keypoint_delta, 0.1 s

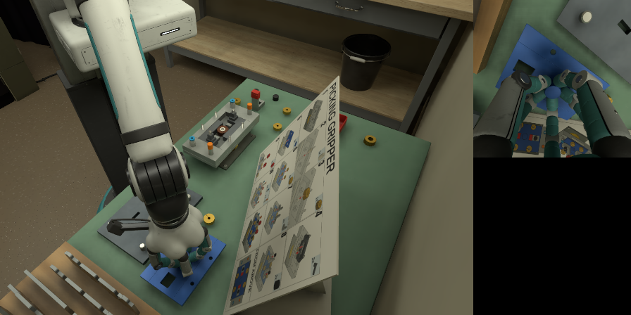R -115 595 292, 0 100 0, 78 0 62, 18, tips 0 -16 146, 16 -6 146, 11 14 146, -10 14 146, -15 -5 146. Base. Camera 636, -1 73 68, 100 2 0

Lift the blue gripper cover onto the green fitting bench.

R500514497511499514488499495t500515492i479508487m488481487r513482487l520507487
